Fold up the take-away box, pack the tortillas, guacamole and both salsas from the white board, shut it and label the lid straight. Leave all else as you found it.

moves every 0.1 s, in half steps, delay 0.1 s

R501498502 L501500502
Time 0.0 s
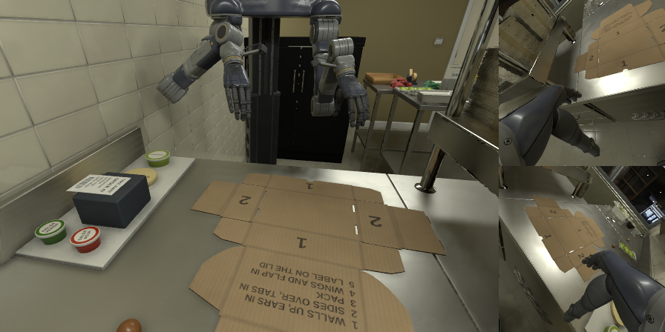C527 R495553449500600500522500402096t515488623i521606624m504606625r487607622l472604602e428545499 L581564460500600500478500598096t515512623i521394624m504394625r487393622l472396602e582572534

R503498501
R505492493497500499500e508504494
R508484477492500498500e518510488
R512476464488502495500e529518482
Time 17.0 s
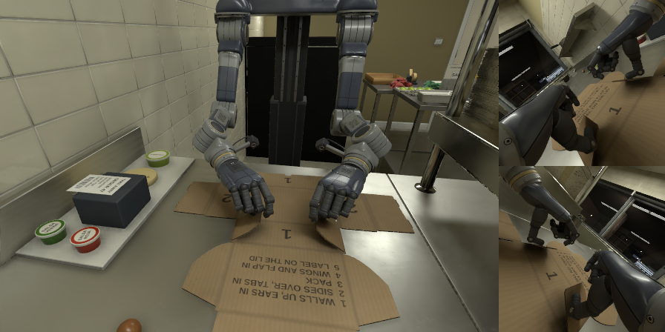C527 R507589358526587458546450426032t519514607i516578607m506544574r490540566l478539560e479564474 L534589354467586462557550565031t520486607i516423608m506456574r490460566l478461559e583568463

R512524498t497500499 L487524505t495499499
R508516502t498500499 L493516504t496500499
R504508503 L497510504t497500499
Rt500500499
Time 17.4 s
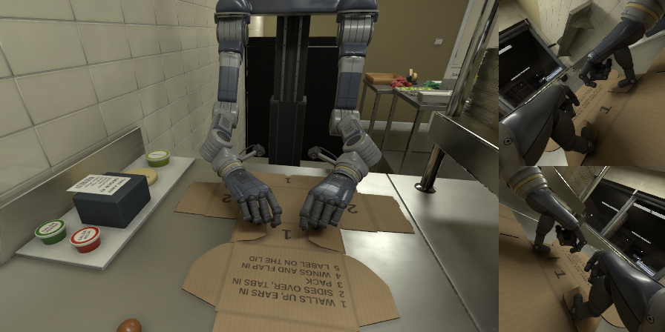C527 R509593357526587458546450426031t515515607i516578607m506544574r490540566l478539560e479564474 L531593354467586462557550565030t515484607i516423608m506456574r490460566l478461559e582568463

hold
Lt500501499
R500500500 L502500499t501501500
R496476502 L506476499
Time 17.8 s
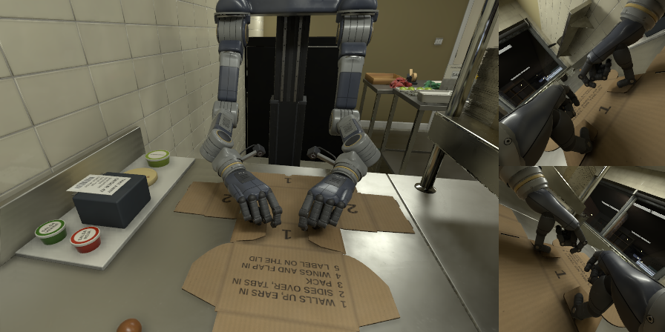C527 R509593357526587458546451426030t515516607i516578607m506544574r490540566l478539560e479564473 L531593354467587462557550566029t514484607i516423608m506456574r490460566l478461559e582568463

R490446503t501500499 L512448498t501501500
R483422511 L521422505500500500500t501500499
R479414525501500502500t501500500 L529414516501500497500t501500500
R471430552506500503500 L543428538506500494500
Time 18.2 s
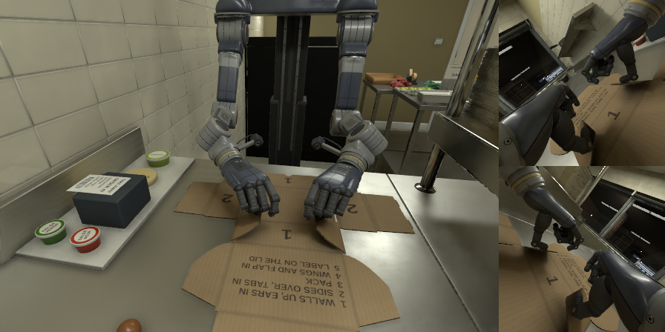C527 R506581358526587458546451426030t516517607i516578607m506544574r490540566l478539560e477564474 L535581354468587463557549566029t515484607i516423608m506456574r490460566l478461559e583568462

R465454575512500505500 L556452558511502492500
R464478590514500509500 L564478573512500489500
R464496594516500509500 L565496579514500488500
R465504596516500509500 L564504581514500488500
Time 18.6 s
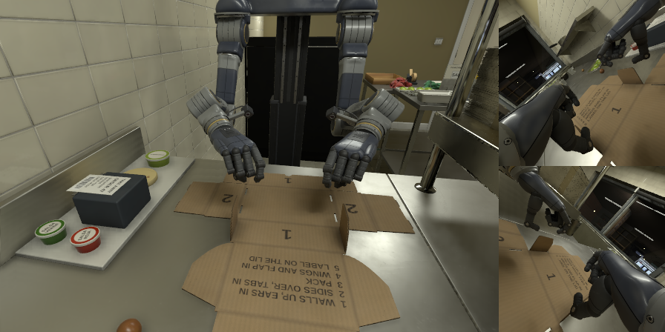C527 R498572375521591465548459422030t516516607i516578607m506544574r490540566l478539560e476568483 L547572368474591469560540569030t516484607i516423608m506456574r490460566l478461559e586571469

R465506596516498509500 L565506579514500488500
R464506599518498508500 L565508579516502487500
R464506599519500510500 L564508581516502487500
R465512596517500511500 L564510581516500487500
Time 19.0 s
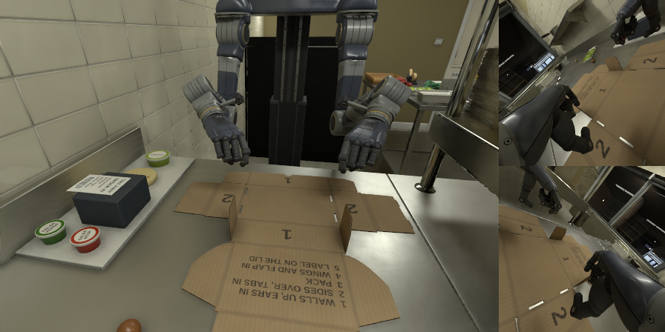C527 R490573396514596476550472418030t516516607i516578607m506544574r490540566l478539560e477572494 L561573386482596479563528572030t516484607i516423608m506456574r490460566l478461559e588573479

R467520590516498509500 L563518575514500488500
R469540573513498507500 L553540560510502490500
R475558552509498504500 L539560543508502494500
R484564529 L525564521505500497500
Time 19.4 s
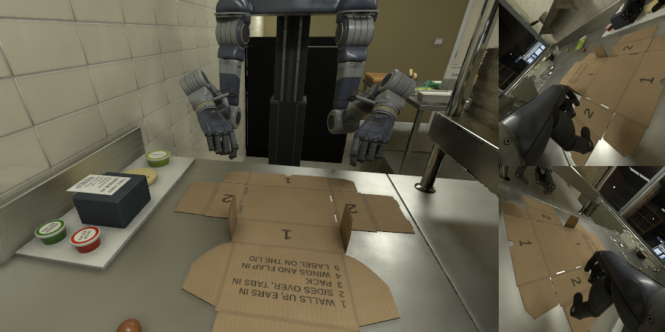C527 R482580414508599486552484416030t516516607i516578607m506544574r490540566l478539560e481574505 L573580401489599488565516574030t516484607i516423608m506456574r490460566l478461559e589575490

R490560512503500501500 L513558507504500498500
R493546504 L506546503
R496532502 L504532503
R499516503 L503516501
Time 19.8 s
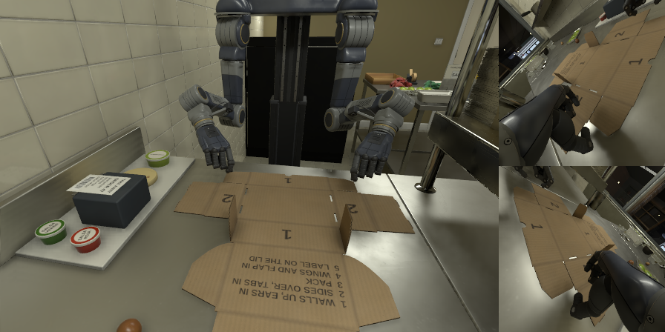C527 R480592416508599488552486416030t516516607i516578607m506544574r490540566l478539560e484575509 L576592403490599490565514575030t516484607i516423608m506456574r490460566l478461559e588575495

hold
hold
R501502502 L499502503
R500516500 L497516499
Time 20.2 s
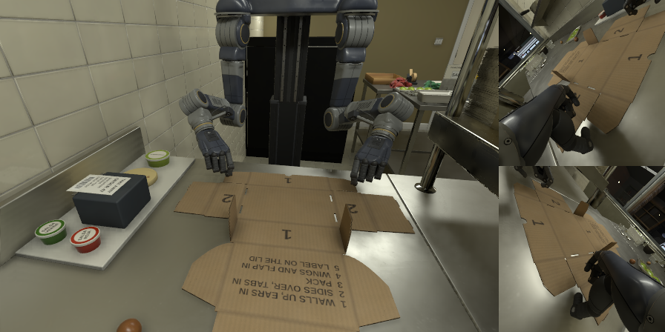C527 R480593417508599488552486416030t516516607i516578607m506544574r490540566l478539560e484575510 L576593402490599490565514575030t516484607i516423608m506456574r490460566l478461559e588575495

R501530497 L495530496
R505530497 L494530497
R509520500 L492520502
R510510502 L491510505
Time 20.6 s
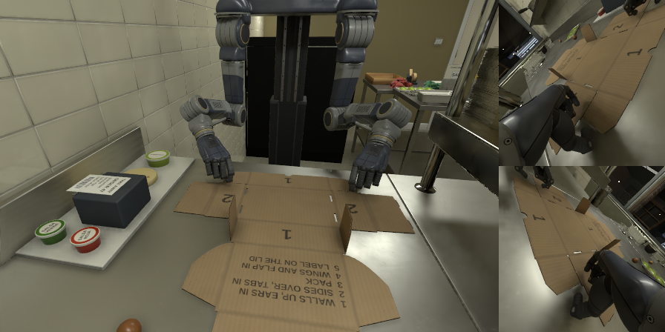C527 R481599416508599488552486416030t516516607i516578607m506544574r490540566l478539560e485575511 L575599402490599490565514575030t516484607i516423608m506456574r490460566l478461559e588575496

R512502501 L488502504
R518502500 L484502504t501500500
R520502499 L481500503
R515496499500500500500 L486494503
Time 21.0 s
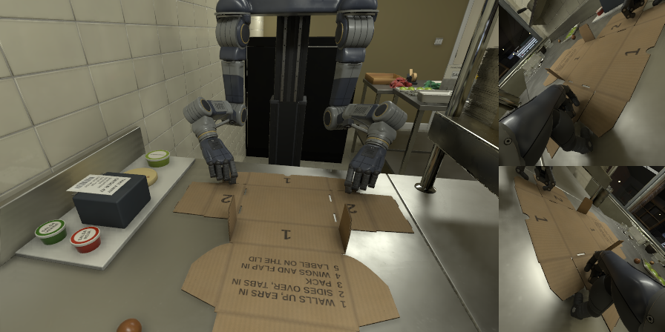C527 R483599416507599488552486416031t514516607i516578607m506544574r490540566l478539560e485575512 L573599402491599490565514575030t513485607i516423608m506456574r490460566l478461559e589575497

R513488500 L488488504t504499500
R512482501t505501499 L490482503t506499499
R513478502t506502499 L489478506t508498499
R514476501t507502499 L488474507
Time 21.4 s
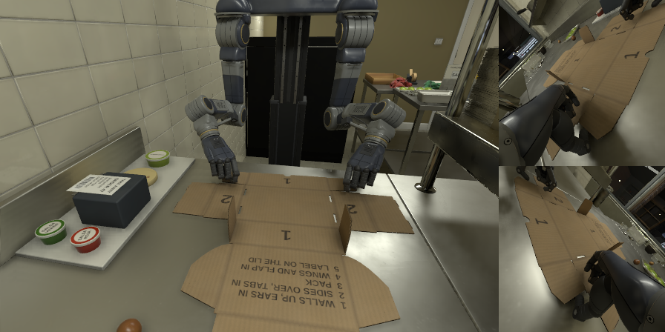C527 R483596415506599488552486416032t512515608i516578607m506544574r490540566l478539560e484575511 L572596402491599490565514575030t511485607i516423608m506456574r490460566l478461559e589575496

R517472502498500496500t508502499 L485472506497502504500t510498499
R521470500494500494500t508503499 L480470506494502506500
R527468499491500491500t509503498 L474468507493500508500t511498499
R534466500488500490500t509503498 L466466509490500512500
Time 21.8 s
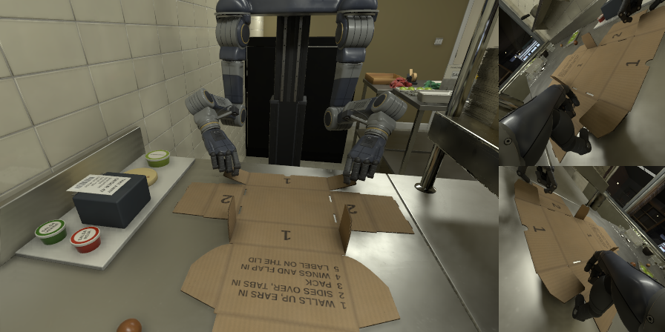C527 R486589415509598484551481416031t513515607i516578607m506544574r490540566l478539560e484575510 L570589402488598486565518573029t513484607i516423608m506456574r490460566l478461559e589575496

R542470498485500490500t510503498 L460470510489500513500t511498499
R550482496485500490500t509501499 L452482512487500514500t510499499
R557494492484500488500t507499500 L445494511486500516500
R560506493482500487500t506496501 L442508511486500516500t507503500
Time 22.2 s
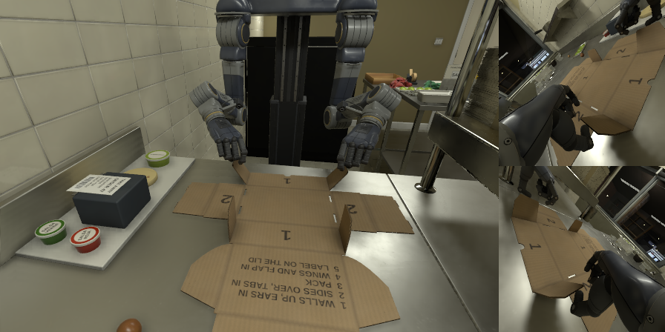C527 R493582414515595474550470419025t518521605i516578607m506544574r490540566l478539560e486575514 L563582404480595476563531571025t518480605i516423608m506456574r490460566l478461559e589574501

R558518494482500487500t504494502 L443518512486500516500t504505501
R554516491479500486500t501494502 L447510510482498517500t501505501
R552504495478500489500t500496501 L450502513482498517500t499504501
R550510500485500492500t499497500 L454510516488500511500t497503500
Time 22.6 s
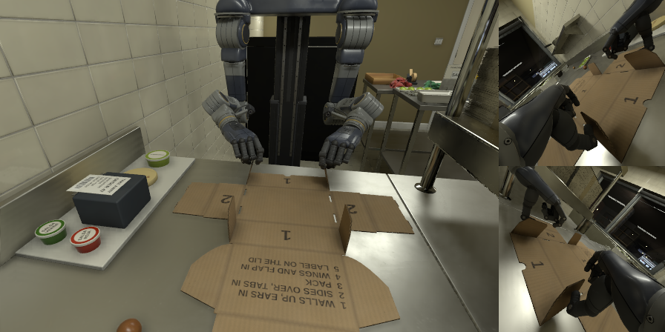C527 R506584411525588460546453425031t522515607i516578607m506544574r490540566l478539560e489574523 L549584405468588465558547566030t523484607i516423608m506456574r490460566l478461559e591572512

R545518499t498498500 L459520513t497502500
R537526496t497499500 L465528507498500501500t499501500
R527530495t496500500 L471530504t498501500
R519530497t496501499 L480528504t497500499
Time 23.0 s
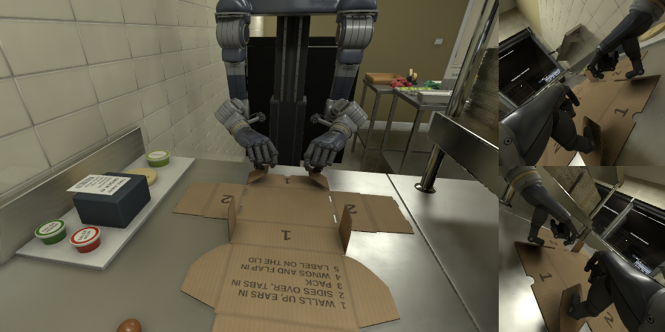C527 R514589411526587458545450426032t520514608i516578607m506544574r490540566l478539560e489574525 L542589407467587463558550565031t520486607i516423608m506456574r490460566l478461559e592571514

R513524500t496501499 L487524505t496500499
R508516502t497501499 L493516504
R505510502t498501499 L496510502t498500499
R503508501 L498508501
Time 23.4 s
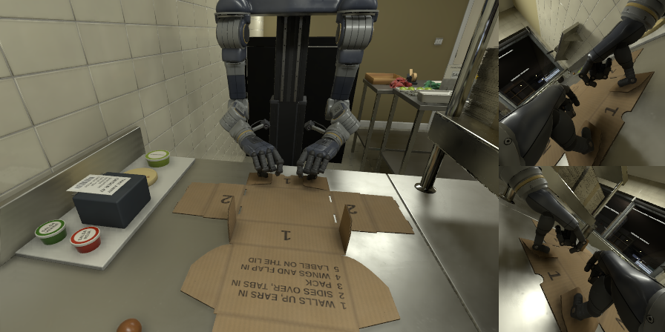C527 R516593411526587457545450426031t515515607i516578607m506544574r490540566l478539560e489573526 L539593407467587463557550565030t516485607i516423608m506456574r490460566l478461559e593571515

Lt499500499
Rt501500500
R501502497 L501502497
R497478499t502499500 L505478497t501500500
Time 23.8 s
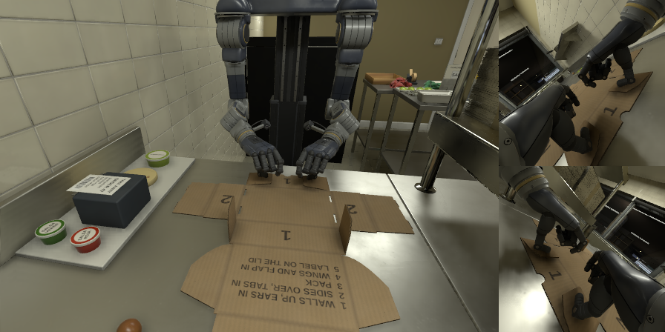C527 R516593411526587458546451426030t514516607i516578607m506544574r490540566l478539560e489573526 L539593408467587463558549565029t515484607i516423608m506456574r490460566l478461559e593571515

R489446501 L512448496
R476420502502506499500 L520424496501496502500
R463410504506514499500 L531414495504488500500
R441426504516532500500 L553426485515472494500
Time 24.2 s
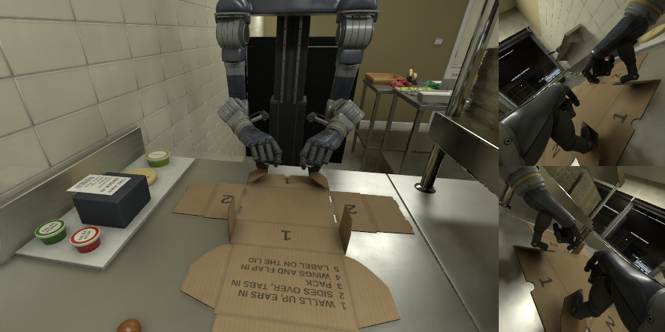C527 R513580410525588458543452424030t516516607i516578607m506544574r490540566l478539560e488574522 L542581406468587463556549567029t516484607i516423608m506456574r490460566l478461559e592572512

R420450502528552501500 L575446476525456491500
R409474499534564500500 L589470468532444492500
R404490499534566500500 L593488466536438490500
R403496497535566502500 L593496466537436489500
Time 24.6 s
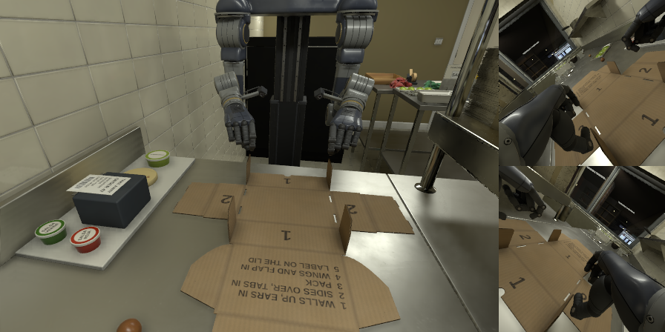C527 R492571411509596473503473404030t516516607i516578607m506544574r490540566l478539560e484575512 L562571400486596476525527593029t516484607i516423608m506456574r490460566l478461559e590575498

R405498496537568501500 L593498466536436490500
R410502494535568497500 L585504464535436493500
R416508488533568494500 L577510461534434495500
R426516481529570491500 L563518457530434502500
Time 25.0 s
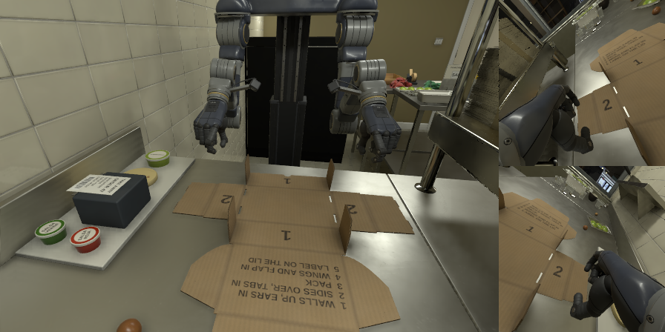C527 R474572410503600494459495409030t516516607i516578607m506544574r490540566l478539560e479572494 L580572394496600496483504599029t516484607i516423608m506456574r490460566l478461559e589573476

R435526476524570490500e475472427 L552526457526434506500
R444540476519568485500 L542542459523436508500
R451554476515562485500 L532556462517444507500
R470562482510542490500 L521560475512462505500
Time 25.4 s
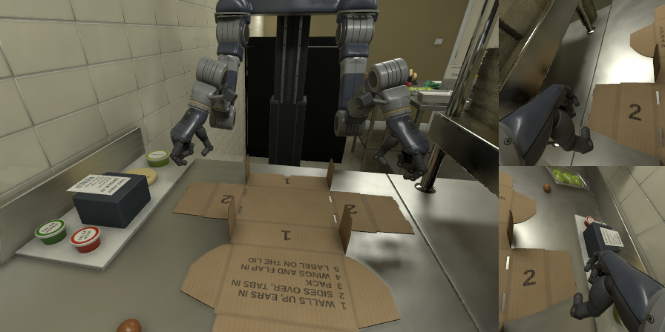C527 R460579404514599508420516442030t516516607i516578607m506544574r490540566l478539560e475567481 L591580385489599512439483578029t516484607i516423608m506456574r490460566l478461559e587569463

R485560492504522495500 L510558490506480503500
R494550501502510499500 L504548500500492500500
R499536503500502500500 L501534502
R501518502 L499518503
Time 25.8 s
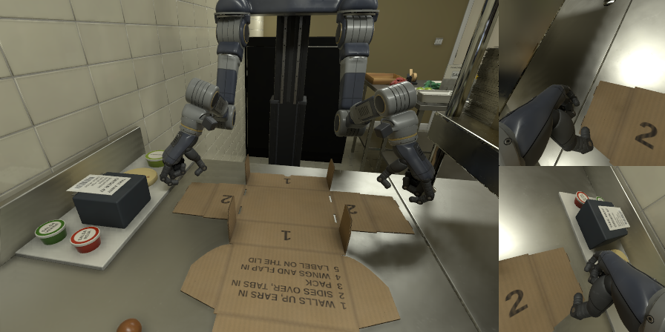C527 R457592402519598510412521457030t516516607i516578607m506544574r490540566l478539560e476567482 L593592383485598515429479567029t516484607i516423608m506456574r490460566l478461559e587569465

L499506503500500500500
hold
hold
R501514497 L496514500
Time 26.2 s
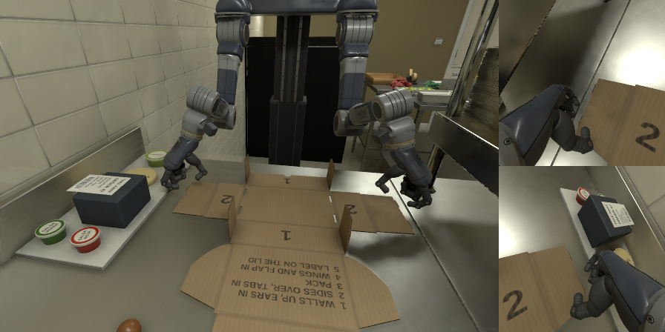C527 R457593402519598509412521456030t516516607i516578607m506544574r490540566l478539560e476568482 L593593383485598514429479567029t516484607i516423608m506456574r490460566l478461559e587569465

R500528496 L491528500
R501528497 L494528501
R502520499 L496518502
R506510499 L493508504
